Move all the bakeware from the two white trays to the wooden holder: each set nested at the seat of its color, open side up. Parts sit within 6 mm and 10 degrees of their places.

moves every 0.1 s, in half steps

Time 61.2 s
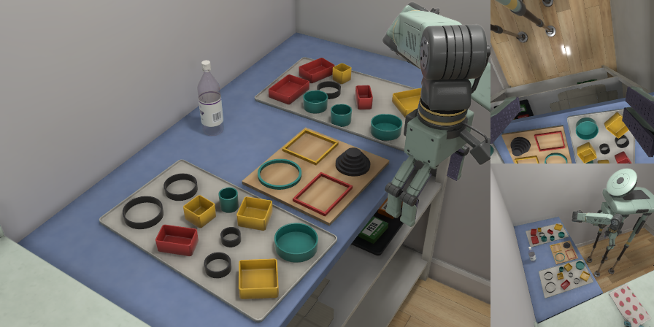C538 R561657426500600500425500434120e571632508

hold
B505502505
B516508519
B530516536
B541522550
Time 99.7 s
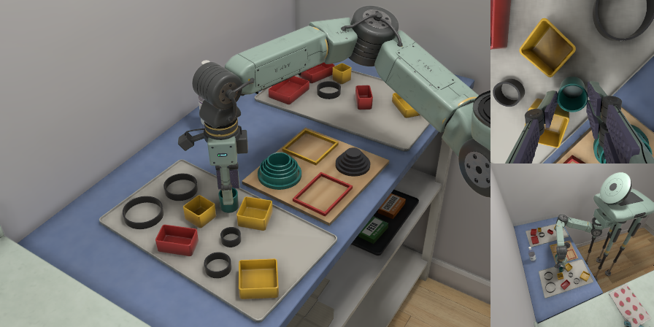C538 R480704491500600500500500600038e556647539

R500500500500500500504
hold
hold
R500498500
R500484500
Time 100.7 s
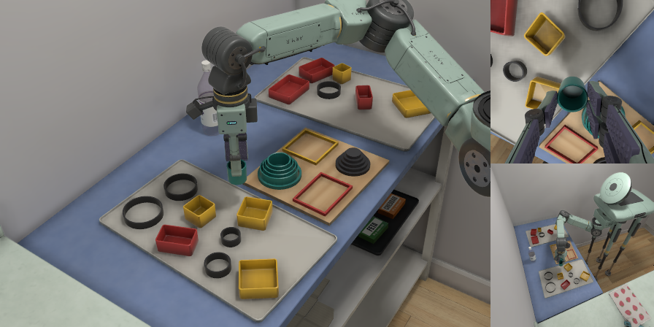C538 R485689495500600500500500600038e562640540

R576478560
R577488561
R568496555
R558502547
R541508534
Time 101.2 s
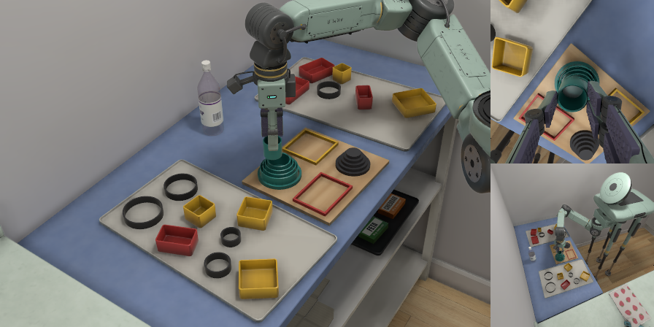C538 R505686511499600500500500600038e584640549

R523514519
hold
R501504502
hold
hold
R502520499
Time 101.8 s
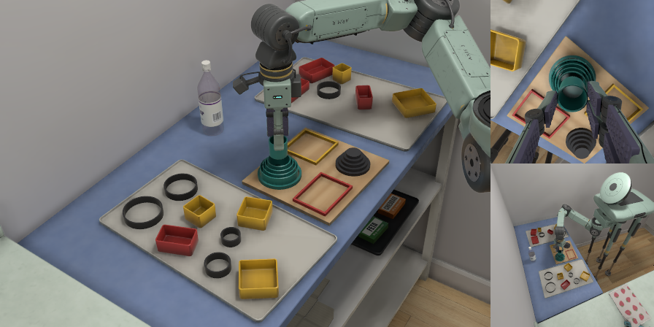C538 R507687512500600500500500600038e588641550

R503538501
R501542502
R500538500
R500530500
R500520500
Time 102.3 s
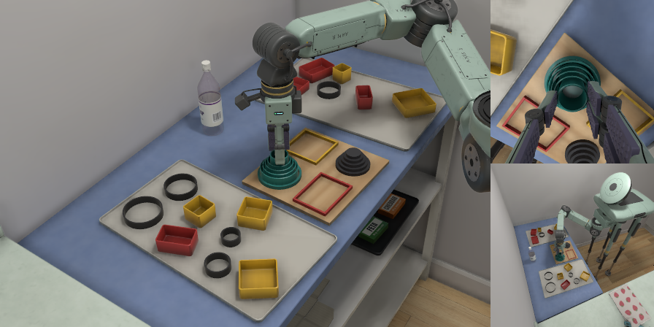C538 R507697512500600500500500600038e588645552

R500510500
hold
hold
R500500500500500500540
R500500500500500500540
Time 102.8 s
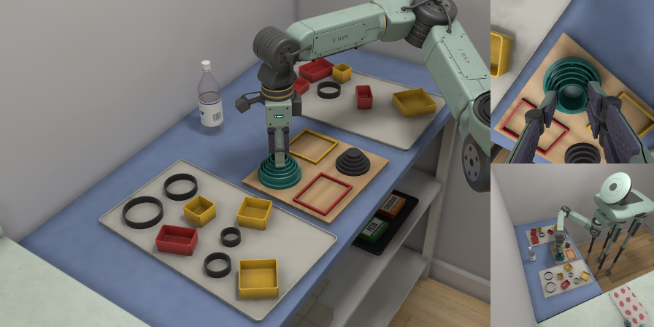C538 R507698512500600500500500600038e588646552

R500500500500500500540
R500500500500500500540
R500500500500500500539
hold
hold
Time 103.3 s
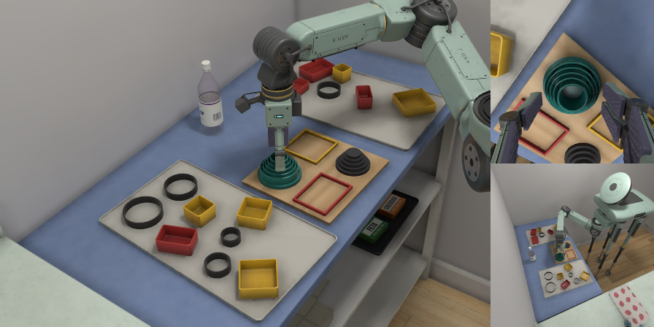C538 R507698512500600500500500600076e588646552

hold
hold
hold
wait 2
R503490501
R504472502
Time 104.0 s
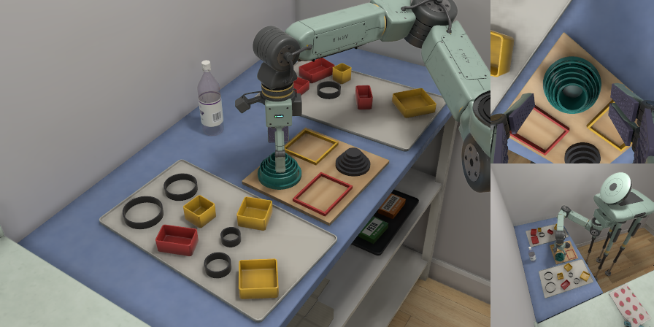C538 R507698512500600500500500600093e588646552

R522466517500498500500
R553474538500496500500e562504509
R576486557500494500500e588518515
R585494563500492500500
R587500562500494500500
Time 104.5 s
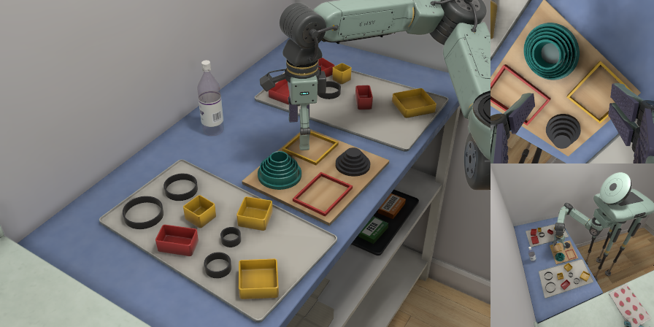C538 R520692522499600500496500600093e606647554

R588506564501494497500
R588508564501494497500e606498483
R588508564499492498500e606494474
R588506564500492500500e600508472
R585508563500494500500e595498464
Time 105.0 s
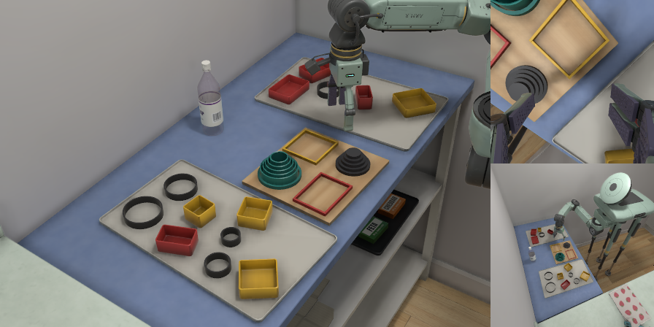C538 R546693541499600500489500599093e635650550

R584510562501494497500e584494461
R588508564501494497500e580506461
R588508564502494499500e577496454
R587508562502494499500e567494453
R587508562500494500500e558514460
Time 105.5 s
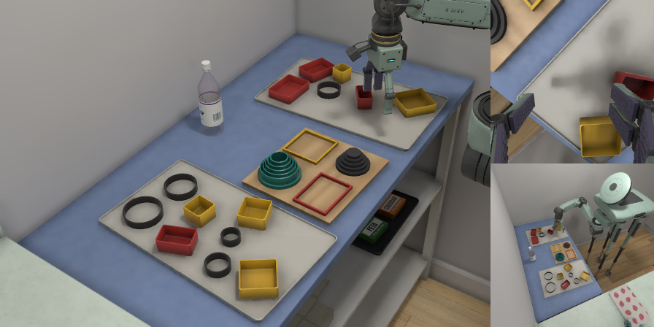C538 R570696558499600500483500599093e657650538

R585510563500494500500e551520465
R582510563502494499500e543494460
R574508553501494497500e534484463
R558506542e523498477
R538508528502496499500e515506486
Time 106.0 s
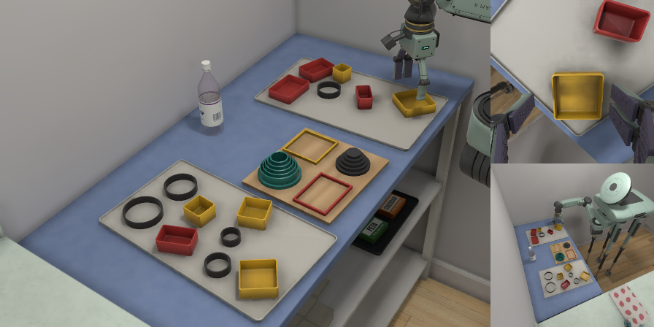C538 R589698572500600500478500598093e668651528

R519506516
R509502507
hold
hold
R497514499
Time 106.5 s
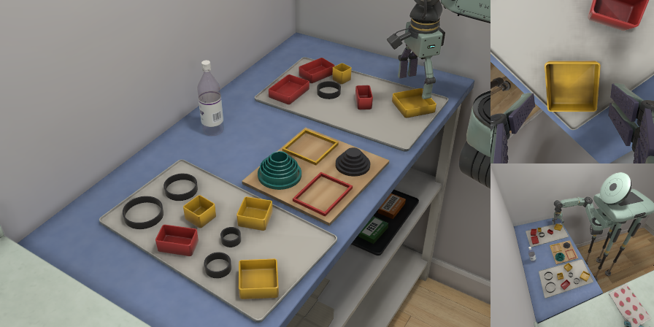C538 R593699575500600500477500597093e669652527

R497528499
R498538501
R500538500
R500530500
R499520498
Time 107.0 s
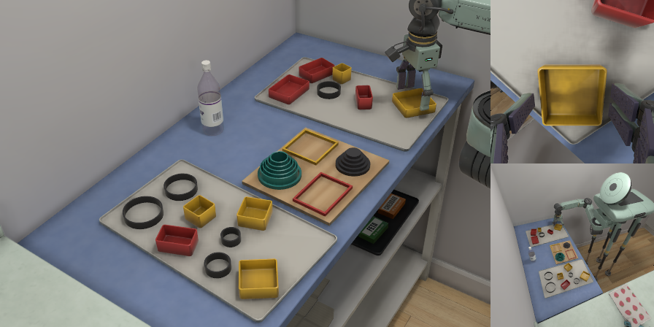C538 R593708575500600500477500597093e669656528

R500510500
hold
hold
hold
R499500498498500501481
hold
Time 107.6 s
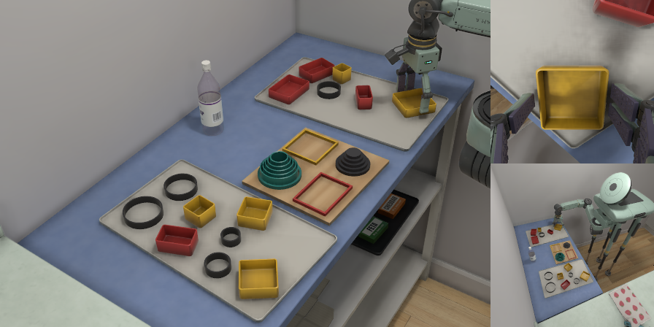C538 R593709575500600500477500597091e670657528

hold
hold
hold
hold
hold
hold
